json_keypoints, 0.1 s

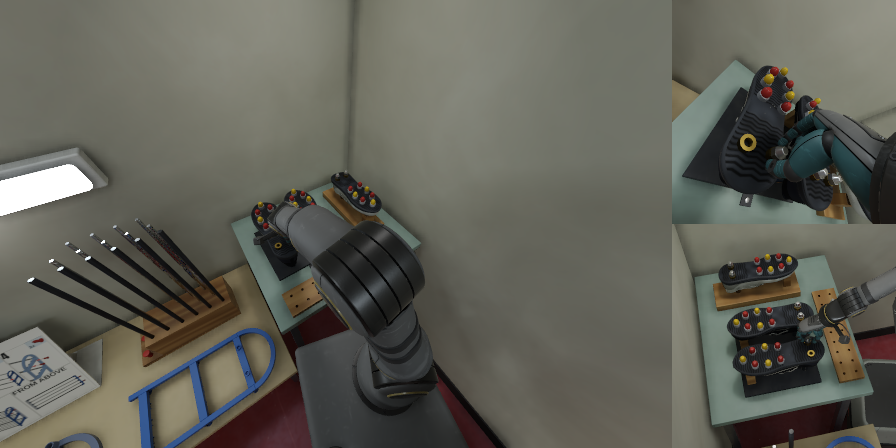R 471 135 937, -2 0 -100, 100 -7 -2, 13, tips 13 22 104, 13 58 106, 5 36 62. Base. Camera 14 134 1489, 63 -21 -75, -32 -95 0
{"arm": {"points": [473.3, 135.8, 1056.7, 455.1, 136.5, 936.9, 487.7, 134.0, 936.4], "thumb": [13.2, 21.7, 104.1], "index": [13.0, 57.8, 105.6], "middle": [5.1, 36.1, 62.0]}, "base": [0.0, 0.0, 0.000]}

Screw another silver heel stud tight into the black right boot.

{"arm": {"points": [473.3, 134.8, 1058.0, 456.4, 130.3, 938.2, 488.4, 138.9, 937.9], "thumb": [13.3, 22.1, 104.1], "index": [13.3, 57.3, 105.1], "middle": [5.1, 36.2, 61.7]}, "base": [-0.1, 0.1, 0.000]}
